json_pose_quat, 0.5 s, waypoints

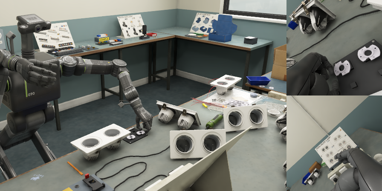R 530 -151 1241, 56 80 -21, 81 -58 -4, 96, tips 15 -12 123, 21 106 124, 4 106 125, -13 107 122, -28 104 102. L 519 370 765, 0 0 -100, -100 -2 0, 6, tips 17 -32 107, 18 -62 108, 6 -43 74, -10 -40 66, -21 -39 60. Base. Camera 1499 -721 1572, -62 69 -37, 74 67 1
{"right": {"position": [0.530, -0.151, 1.241], "rotation": [0.301, -0.697, -0.346, -0.551], "gripper": 0.096, "thumb": [0.015, -0.012, 0.123], "index": [0.021, 0.106, 0.124], "middle": [0.004, 0.106, 0.125], "ring": [-0.013, 0.107, 0.122], "little": [-0.028, 0.104, 0.102]}, "left": {"position": [0.519, 0.370, 0.765], "rotation": [0.000, -0.713, 0.701, -0.001], "gripper": 0.006, "thumb": [0.017, -0.032, 0.107], "index": [0.018, -0.062, 0.108], "middle": [0.006, -0.043, 0.074], "ring": [-0.010, -0.040, 0.066], "little": [-0.021, -0.039, 0.060]}, "base": [0.000, 0.000, 0.000]}

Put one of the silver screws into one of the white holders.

{"right": {"rotation": [0.301, -0.697, -0.346, -0.552]}, "left": {"position": [0.518, 0.361, 0.765], "thumb": [0.017, -0.031, 0.106], "index": [0.018, -0.061, 0.107]}}
